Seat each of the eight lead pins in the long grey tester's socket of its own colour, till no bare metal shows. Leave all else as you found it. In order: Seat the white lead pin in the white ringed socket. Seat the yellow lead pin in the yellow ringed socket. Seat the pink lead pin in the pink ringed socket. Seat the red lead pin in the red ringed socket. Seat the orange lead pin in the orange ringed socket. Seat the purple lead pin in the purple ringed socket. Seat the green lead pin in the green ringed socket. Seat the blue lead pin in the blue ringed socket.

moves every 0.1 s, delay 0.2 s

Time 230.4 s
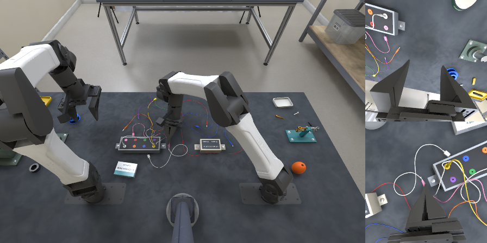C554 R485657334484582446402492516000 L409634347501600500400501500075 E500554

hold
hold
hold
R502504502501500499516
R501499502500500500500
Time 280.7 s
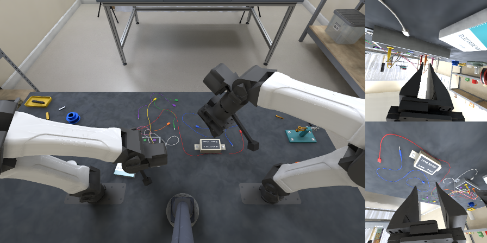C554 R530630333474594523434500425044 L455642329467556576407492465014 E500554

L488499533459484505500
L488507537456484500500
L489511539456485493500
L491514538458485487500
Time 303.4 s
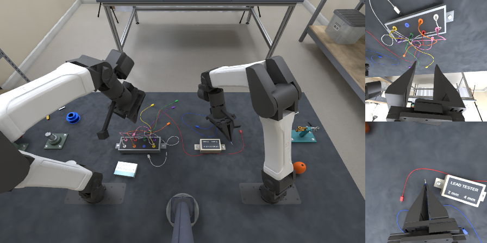C554 R543649336524591466416502445003 L452630346513594532411497545045 E500554

R420484496536485518500
R418482492536486522500
R418481491534487526500
R418481490531488528500
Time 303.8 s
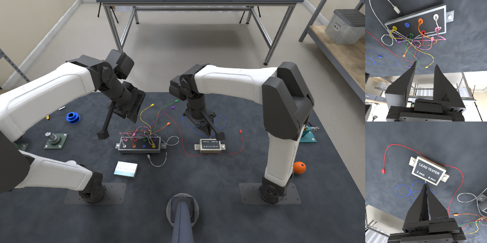C554 R517643337510599511427515434003 L452630346513594532411497545045 E500554

R416483489528490530500
R415488488524491530500
R416493486521491530500
R426502486517492529500
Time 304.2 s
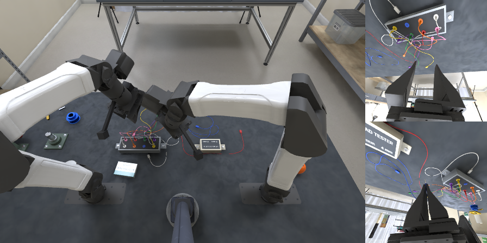C554 R492638334479589541431517430003 L452630346513594532411497545045 E500554

R439514487513493526500
R463527489509495519500
R483533492505496512500
R497529494503497506500
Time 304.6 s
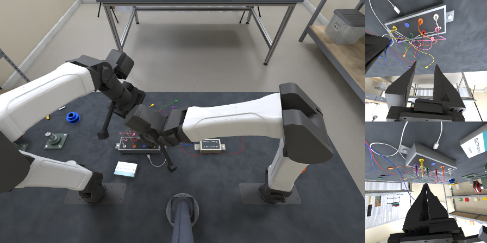C554 R463637330444562555433506426003 L452630346513594532411497545045 E500554

R500521495501498503500
R501513496
hold
hold
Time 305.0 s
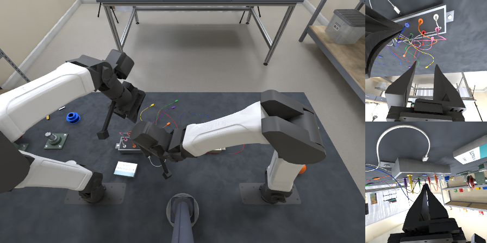C554 R461645328438555556434502425003 L452630346513594532411497545045 E500554

hold
R501511498
R502514499
R504516498499499497500
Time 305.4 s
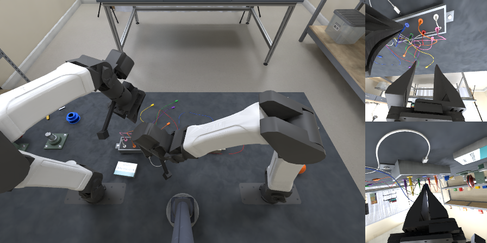C554 R461645328437554556434502425003 L452630346513594532411497545045 E500554

R505516497499499496500
R506518497499499495500
R508521498500498494500
R508522499500498493500
R508522499501497493500
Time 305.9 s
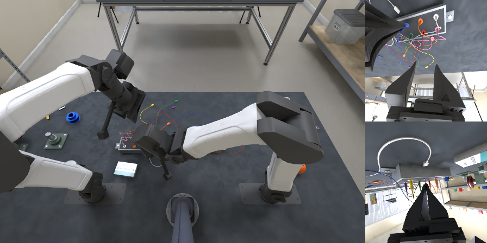C554 R461647328437554556435502424003 L452630346513594532411497545045 E500554

R508521497
R508520498500497493500 L500499501
R508519498500498493500
R507519497
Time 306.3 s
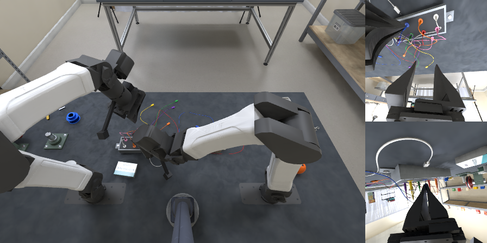C554 R461647329437553556436504423003 L452630346513594532411497545045 E500554

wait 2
R512526496496500493500
R517534493493500491500
R523543490492500488500
R530552487491499485500
